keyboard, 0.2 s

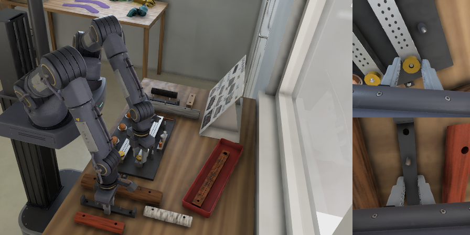R -149 909 698, 0 100 1, -22 1 -98, 22. L -63 865 916, 0 100 0, 74 0 -67, 36. Base. Camera 910, 6 58 81, 100 -9 0

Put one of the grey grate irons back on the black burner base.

R> x22 L> q25
